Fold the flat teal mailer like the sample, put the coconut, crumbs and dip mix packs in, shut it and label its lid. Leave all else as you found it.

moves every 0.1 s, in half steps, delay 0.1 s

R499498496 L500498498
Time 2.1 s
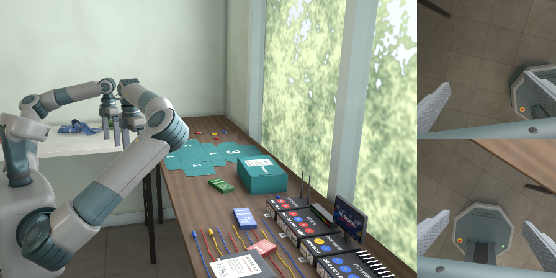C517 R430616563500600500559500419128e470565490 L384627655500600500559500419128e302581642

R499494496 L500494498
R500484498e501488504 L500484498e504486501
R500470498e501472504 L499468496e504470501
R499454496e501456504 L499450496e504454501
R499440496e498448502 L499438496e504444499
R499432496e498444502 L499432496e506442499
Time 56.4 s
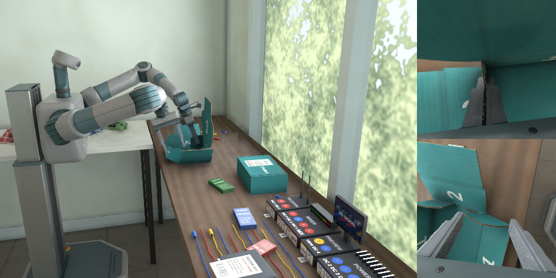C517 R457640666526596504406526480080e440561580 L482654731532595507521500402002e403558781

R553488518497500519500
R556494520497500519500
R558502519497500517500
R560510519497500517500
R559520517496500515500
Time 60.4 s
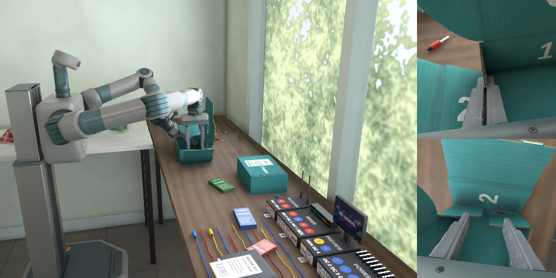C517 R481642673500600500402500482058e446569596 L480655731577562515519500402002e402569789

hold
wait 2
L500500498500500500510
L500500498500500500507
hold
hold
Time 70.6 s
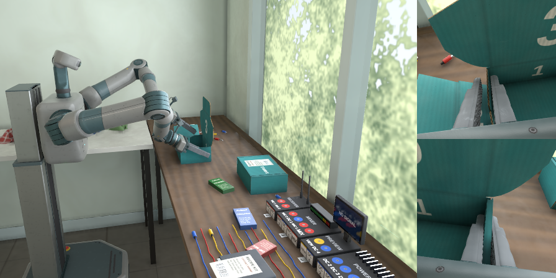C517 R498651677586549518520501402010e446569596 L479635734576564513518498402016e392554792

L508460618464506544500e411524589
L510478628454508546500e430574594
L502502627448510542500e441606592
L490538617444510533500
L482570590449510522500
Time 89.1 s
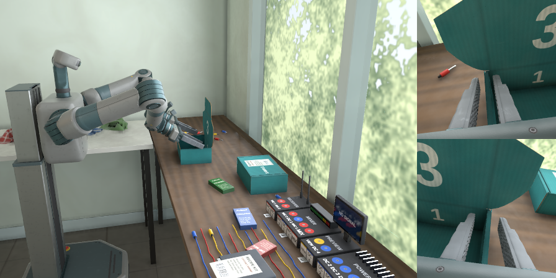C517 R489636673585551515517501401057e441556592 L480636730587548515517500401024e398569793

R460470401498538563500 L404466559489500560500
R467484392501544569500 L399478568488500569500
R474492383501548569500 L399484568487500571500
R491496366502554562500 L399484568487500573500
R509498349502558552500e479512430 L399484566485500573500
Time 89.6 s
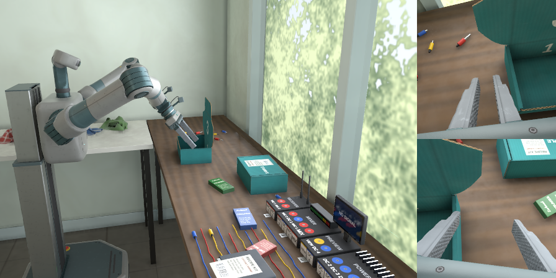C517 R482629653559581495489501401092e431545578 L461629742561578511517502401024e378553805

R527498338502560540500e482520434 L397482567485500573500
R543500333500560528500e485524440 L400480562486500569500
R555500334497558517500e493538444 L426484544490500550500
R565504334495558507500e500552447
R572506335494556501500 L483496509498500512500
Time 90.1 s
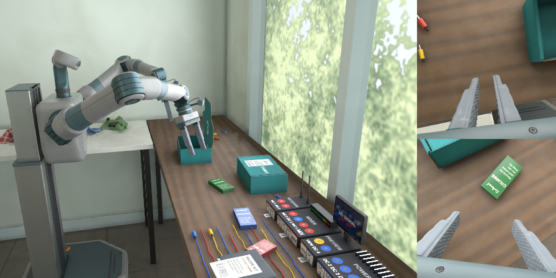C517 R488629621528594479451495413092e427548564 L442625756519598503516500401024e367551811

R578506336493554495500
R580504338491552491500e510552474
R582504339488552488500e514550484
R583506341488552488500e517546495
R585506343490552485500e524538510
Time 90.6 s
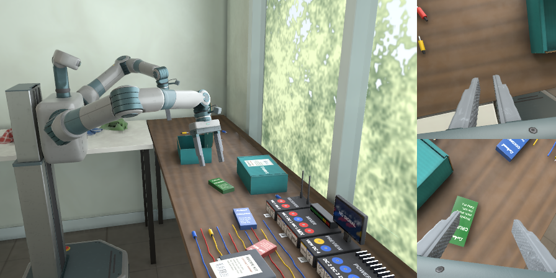C517 R504630588518592466422493438092e427559555 L440625757513599502516500401024e367552811

R583506343490552485500e530536524
R581504346490550485500e536538535
R575502359488544488500e542546546
R568500374490540487500e549554553
R556502394490534489500e550558561
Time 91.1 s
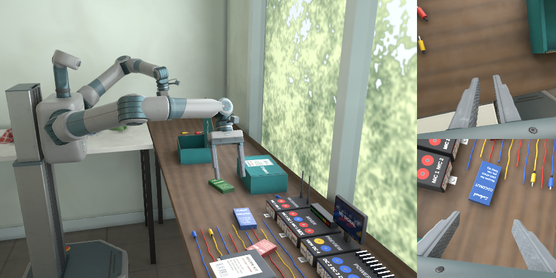C517 R521632556510589455404496471092e433566559 L440625757513599503516500401024e367552811

R538502429493524493500
hold
hold
hold
hold
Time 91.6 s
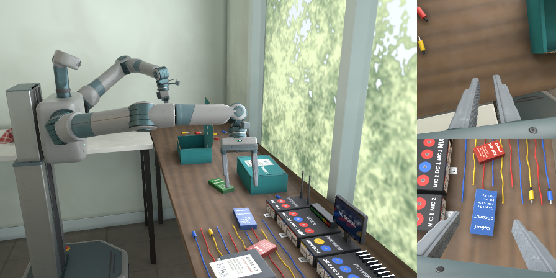C517 R528633542506587451401499487092e439573566 L441625757513599503516500401024e367552811

hold
R498498500
hold
R496498501
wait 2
R500534476500498498497
R507572452500496498500
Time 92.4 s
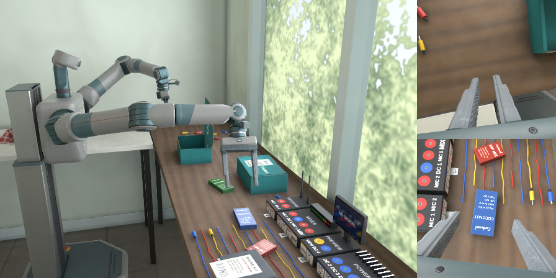C517 R528633542506586450401500487092e439573566 L440625757513599503516500401024e367552811

R509608440500496500497
R508620446
R503606465
R500582484500498498497
R497546496
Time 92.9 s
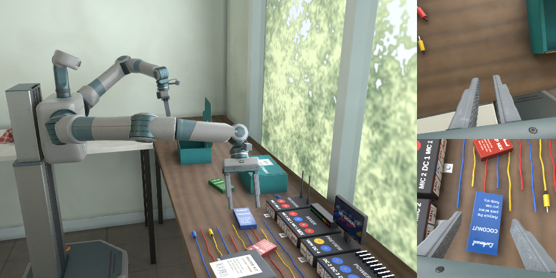C517 R530652533507587450401499485086e440585564 L441625757513599503516500401024e367552811

R496522501500500498497
hold
R496500501500500500497
hold
R496496503500500500497
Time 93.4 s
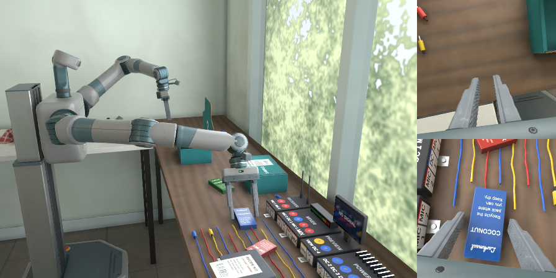C517 R530658532508586450401500485077e440588563 L440625757513599503516500401024e367552811

hold
R496496501500500500497
hold
R498498500500500500497
hold
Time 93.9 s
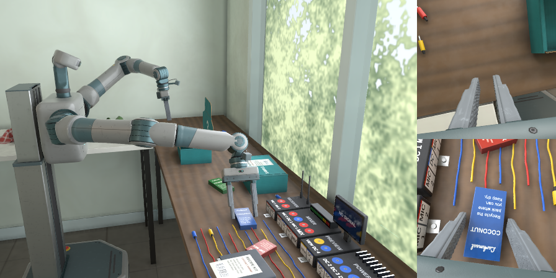C517 R530658532508586450401500484071e440588563 L440625757513599503516500401024e367552811

R496498503500500500497
hold
R496496501500500500497
hold
R496496501500500498497
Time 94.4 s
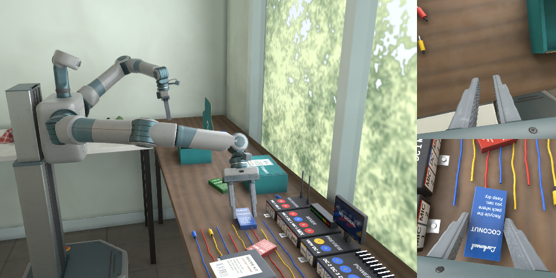C517 R530658532508586450401500484062e440588563 L440625757513599503516500401024e367552811

hold
R496498501500500500497
hold
R498494500
R498474500
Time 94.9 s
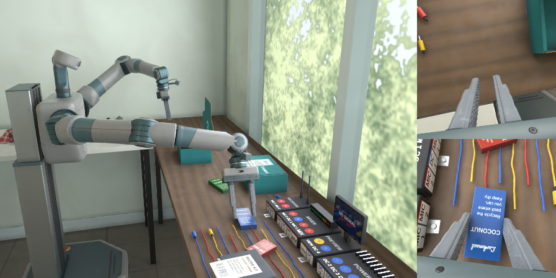C517 R530658532508586450401500484057e440588563 L440625757513599503516500401024e367552811

R496444501
R492398503
R486366512500498500500
R472372543502488502500
R459400575505478503500
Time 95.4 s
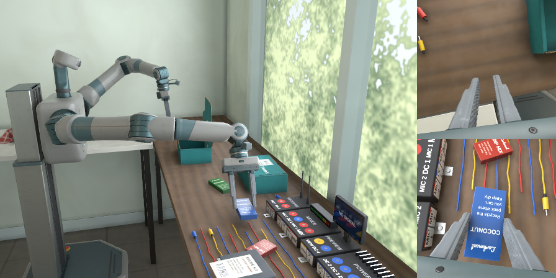C517 R530646533508587450401500484057e439581563 L441625757513599503516500401024e367552811

R444432608505468507500e456434454
R433454630505462509500
R421466646506458511500
R417476655508454511500
R413482659510454513500
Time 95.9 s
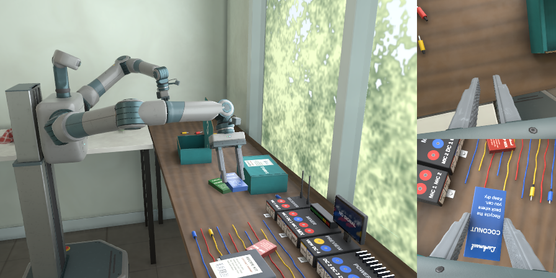C517 R520631553515588455407497463057e430568553 L440625757513599503516500401024e367552811

R414490661510454513500e487476496
R414494661508454513500e495474509
R414496663508452513500
R414496663508452511500
R416496665508454511500
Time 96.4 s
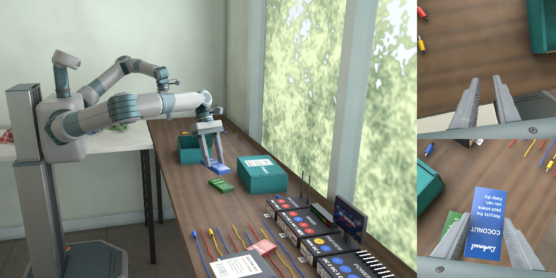C517 R503628586521592466424493435057e426562551 L440625757513599503516500401024e367552811

R418498664507454509500e521482545
R422498666507454509500e527480557
R425500667507454507500e529478566
R429498671507456505500e532480578
R434500672506456501500e536484588
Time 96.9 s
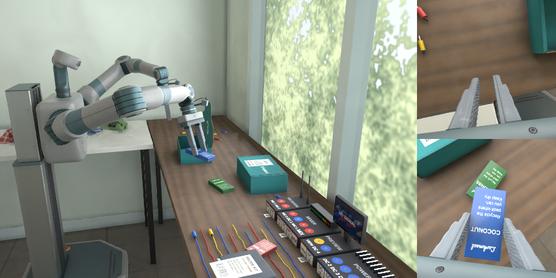C517 R488628619525594477450493414057e430557560 L440625757513599503516500401024e367551811

R440498673506458499500e537486597
R444498675506458497500e535484606
R450498674505458495500e532486614
R459498676505460491500e529488621
R469500677506462487500e526492628
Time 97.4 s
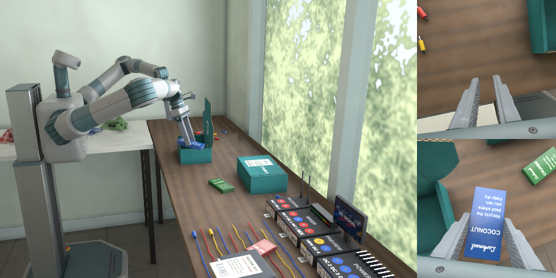C517 R476627654531594489478496403057e437553579 L440625757513599503516500401024e367552811

R477498678505464483500
R481498677505464481500
R483496679505466479500
R481498679505466479500e501504639
R484498648505472483500
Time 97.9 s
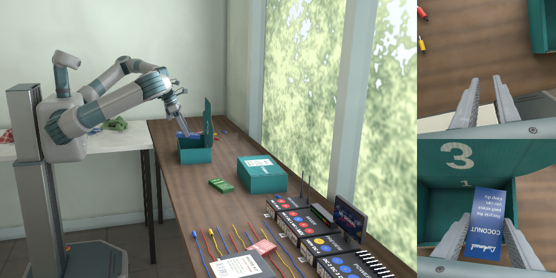C517 R472627691543590501503499400057e441552607 L440625757513599502516500401024e367552811

R490498593504480489500
R496496539503490493500
hold
hold
hold
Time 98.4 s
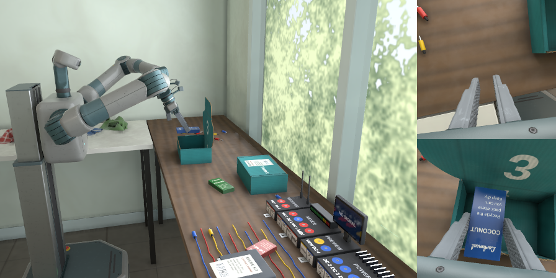C517 R470628710549587508516500401057e440552621 L440625757513599502516500401024e367551811

hold
hold
R499498496
R501498496
hold
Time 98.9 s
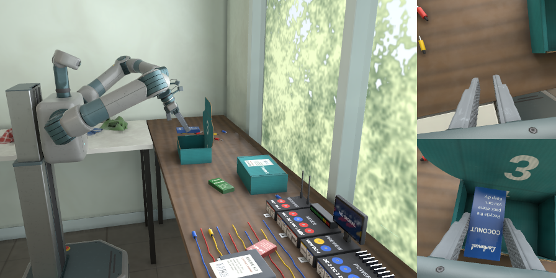C517 R470627710549587508516500401057e440552621 L440625757513599502516500401024e367551811

hold
hold
hold
R518540499500502500500
R535584501
R535624501
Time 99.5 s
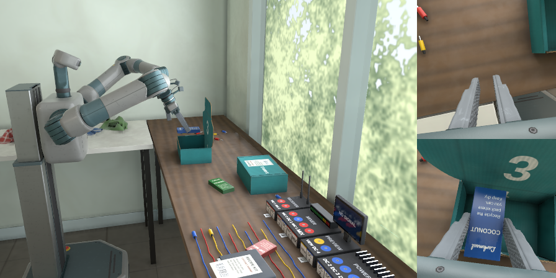C517 R471628710549586508516500401057e441553621 L440625757513599502516500401024e367551811

R522634501
R506622497
R497600496
R495562497
R498532498500500500512
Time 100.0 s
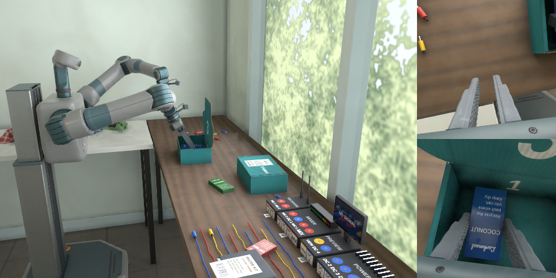C517 R476653711549587508516500401057e446568625 L440625757513599502516500401024e367551811

hold
R498502498
hold
R498490498
R498454498
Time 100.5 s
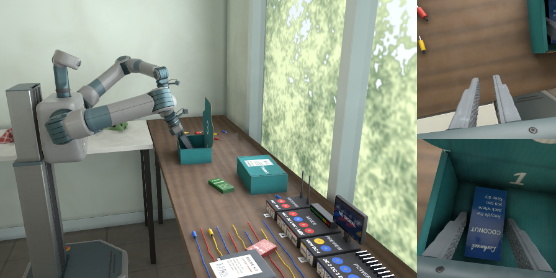C517 R476658711549587508516500401069e446571625 L440625757513599502516500401024e367551811

R500410498e484444490
R497378496
R499366492
R497372468501504504500
R500390437502508510500
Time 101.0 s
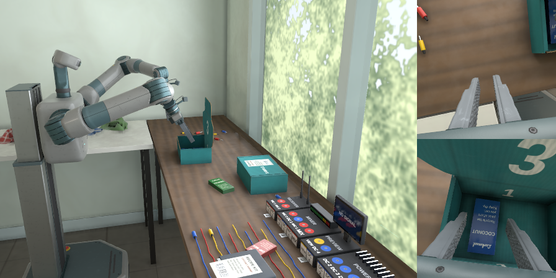C517 R476639710549587508516500401069e443560623 L440625757513599502516500401024e367552811

R502422392500514516500
R500456358501520522523
R501482336500524524500
R500496330500524526500e491508362
R502500328500526526500e485512363
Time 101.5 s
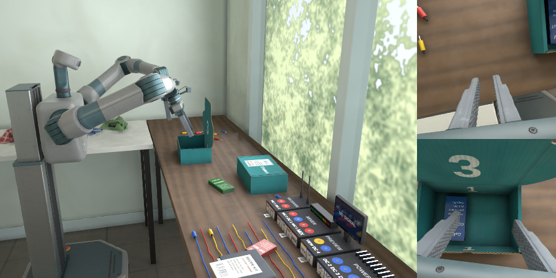C517 R476626686539592503504502400092e441553603 L440625757513599502516500401024e367552811

R504504327500528526500e479518366
R510506328500532524500e476524374
R520508329500536524500e474530383
R533510333501542520500e474530397
R546510337501550518500e474530411
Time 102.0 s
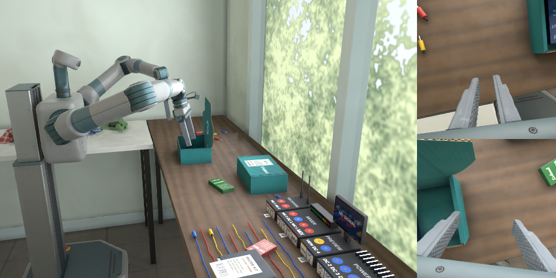C517 R478627652522598498482502402092e437557575 L440625757513599502516500401024e367552811

R561512345500558514500e479530430
R577514355502566510500e486528452
R592516364501572506500e496526474
R604516373498576502500
R611516378498580500500
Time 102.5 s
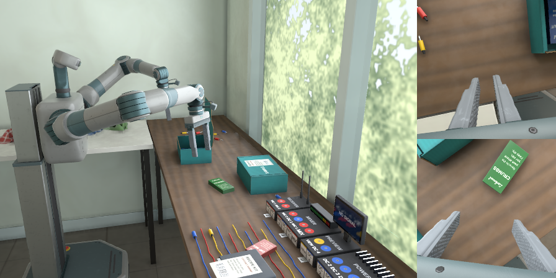C517 R493631621511599493442500419092e432562560 L440625757513599502516500401024e367552811

R606514386498578498500
R577510419497556496500
R542504455497532496500
hold
hold
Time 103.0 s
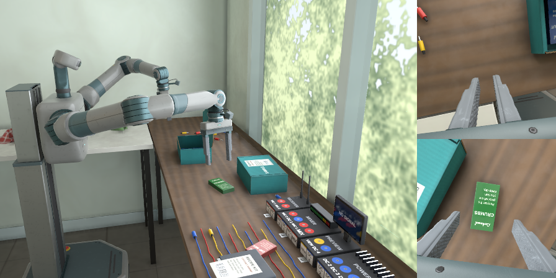C517 R509633603506599489414500449092e435567562 L441625757513599503516500401024e367552811

hold
hold
hold
hold
R496498503
hold
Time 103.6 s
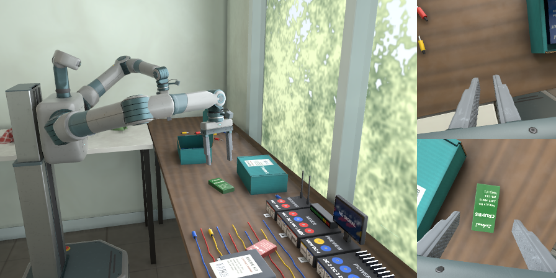C517 R510633603507599488413500450092e435567562 L440625757513599502516500401024e367552811

hold
hold
hold
R505540493500498500497
R510580488
R512616484500498500497e516554500
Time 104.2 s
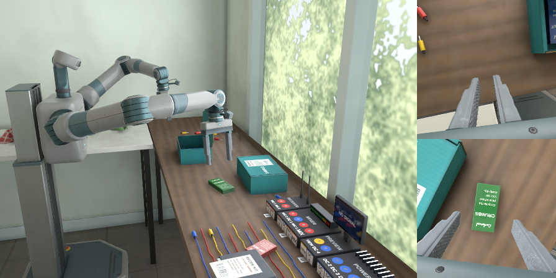C517 R510634603507599488414500450089e435567562 L440625757513599502516500401024e367552811

R510622486e516556500
R505606491e512548500
R499582496500500500497
R498548498
R498522500500500500497
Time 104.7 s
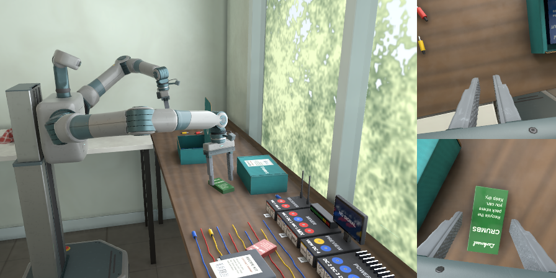C517 R512657601507599488414500449083e437577561 L440625757513599503516500401024e367551811

hold
R498498500500500500497
hold
R496496501500500500497
hold
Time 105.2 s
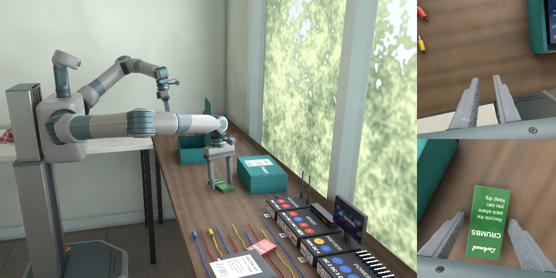C517 R512660601507599488414499449077e438579561 L440625757513599502516500401024e367552811

R498498500500500500497
hold
R498498500500500500497
hold
R498498500500500498497
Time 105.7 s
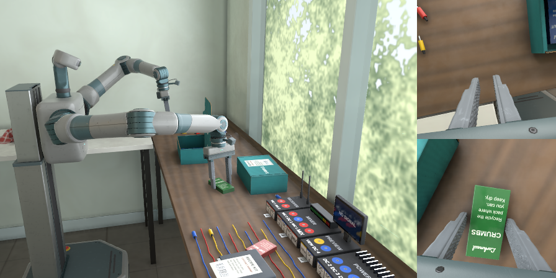C517 R512660601506599488414499449068e438579562 L440625757513599502516500401024e367552811

R498498498
R498498498500500500497
hold
R498498500500500500497
hold
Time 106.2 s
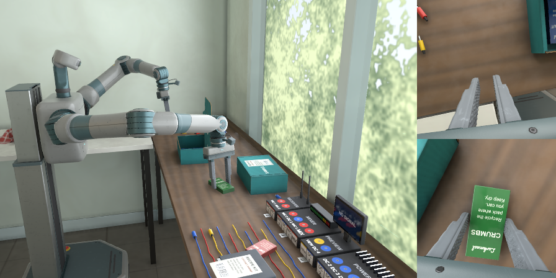C517 R512660601507599488414500449062e438578561 L440625757513599502516500401024e367552811

R498498500500500500497
hold
R498492500500500500497
R498472500
R498444500
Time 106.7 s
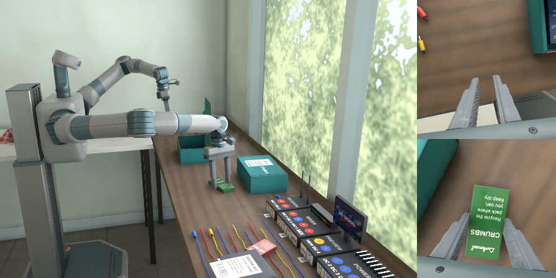C517 R512660601507599488414499449057e438579561 L440625757513599502516500401024e367552811

R498400500
R491366505502496500500
R465360534502478500500
R433380565500456500500e479436497
R404416596500438500500
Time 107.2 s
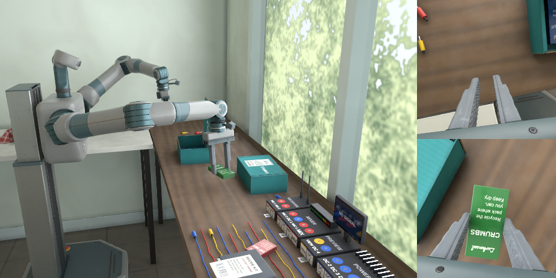C517 R511641602507599489416500446057e435570561 L440625757513599503516500401024e367551811

R388446614498428500500
R384470625500422500500
R385482635500422500500e504478524
R395490644500424502500e515480546
R407492654500428502500e525480569
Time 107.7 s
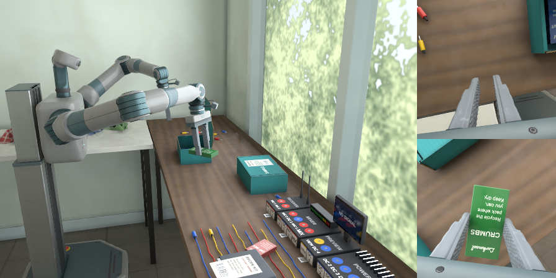C517 R490629625513599493451500413057e432562560 L440625757513599502516500401024e367551811

R424498662500436502500e537486593
R443500669500442502500e542490613
R462502672500450502500e543494631
R477500676502456502500e540498643
R485500678502460500500e534502653
